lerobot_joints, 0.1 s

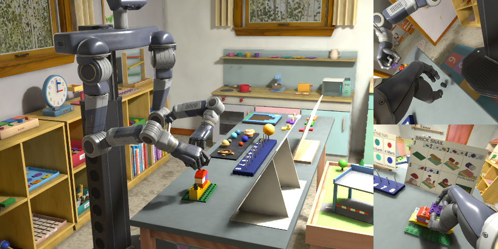R joints -17 -1 18 105 36 -63 -8, 460 -74 849, 4 50 -86, 97 19 16, 16, tips 18 25 107, 18 66 109, 6 45 62, -10 43 56, -22 42 51. L joints -41 -7 53 106 48 -108 -96, 297 155 796, 4 -7 -100, 12 99 -7, 28, tips 15 -25 124, 24 -68 125, 6 -68 125, -10 -40 66, -21 -39 60. Torso joints 590. Base. Camera 1317 -1365 1444, -56 79 -27, 82 57 -3
{"right_j1.pos": -17.3, "right_j2.pos": -0.6, "right_j3.pos": 17.7, "right_j4.pos": 104.5, "right_j5.pos": 35.9, "right_j6.pos": -63.0, "right_j7.pos": -8.3, "right_grip.pos": 16, "right_thumb_x.pos": 17.9, "right_thumb_y.pos": 25.1, "right_thumb_z.pos": 107.5, "right_index_x.pos": 18.2, "right_index_y.pos": 66.5, "right_index_z.pos": 108.8, "right_middle_x.pos": 6.0, "right_middle_y.pos": 45.2, "right_middle_z.pos": 62.1, "right_ring_x.pos": -10.0, "right_ring_y.pos": 43.4, "right_ring_z.pos": 55.5, "right_little_x.pos": -22.3, "right_little_y.pos": 41.9, "right_little_z.pos": 50.8, "left_j1.pos": -41.1, "left_j2.pos": -7.5, "left_j3.pos": 52.7, "left_j4.pos": 106.5, "left_j5.pos": 48.0, "left_j6.pos": -107.8, "left_j7.pos": -96.3, "left_grip.pos": 29, "left_thumb_x.pos": 14.8, "left_thumb_y.pos": -25.1, "left_thumb_z.pos": 124.4, "left_index_x.pos": 23.9, "left_index_y.pos": -68.3, "left_index_z.pos": 125.3, "left_middle_x.pos": 6.3, "left_middle_y.pos": -68.3, "left_middle_z.pos": 125.2, "left_ring_x.pos": -10.1, "left_ring_y.pos": -39.9, "left_ring_z.pos": 65.9, "left_little_x.pos": -21.2, "left_little_y.pos": -38.7, "left_little_z.pos": 59.8, "t1.pos": 590.3, "forward.pos": 0.0, "left.pos": 0.0, "turn_left.pos": 0.0}

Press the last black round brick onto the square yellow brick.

{"right_j1.pos": -18.2, "right_j2.pos": -1.5, "right_j3.pos": 16.5, "right_j4.pos": 103.3, "right_j5.pos": 38.2, "right_j6.pos": -60.6, "right_j7.pos": -9.7, "right_grip.pos": 1, "right_thumb_x.pos": 17.9, "right_thumb_y.pos": 36.1, "right_thumb_z.pos": 102.4, "right_index_x.pos": 19.2, "right_index_y.pos": 54.1, "right_index_z.pos": 103.0, "right_middle_x.pos": 6.1, "right_middle_y.pos": 45.2, "right_middle_z.pos": 62.1, "right_ring_x.pos": -10.1, "right_ring_y.pos": 43.6, "right_ring_z.pos": 55.3, "right_little_x.pos": -22.2, "right_little_y.pos": 41.9, "right_little_z.pos": 50.0, "left_j1.pos": -41.1, "left_j2.pos": -7.5, "left_j3.pos": 52.7, "left_j4.pos": 106.5, "left_j5.pos": 48.0, "left_j6.pos": -107.8, "left_j7.pos": -96.3, "left_grip.pos": 29, "left_thumb_x.pos": 14.9, "left_thumb_y.pos": -24.9, "left_thumb_z.pos": 124.4, "left_index_x.pos": 23.8, "left_index_y.pos": -68.4, "left_index_z.pos": 125.3, "left_middle_x.pos": 6.2, "left_middle_y.pos": -67.7, "left_middle_z.pos": 124.9, "left_ring_x.pos": -10.2, "left_ring_y.pos": -40.6, "left_ring_z.pos": 65.0, "left_little_x.pos": -21.8, "left_little_y.pos": -39.4, "left_little_z.pos": 59.1, "t1.pos": 590.3, "forward.pos": -0.1, "left.pos": 0.0, "turn_left.pos": 0.0}
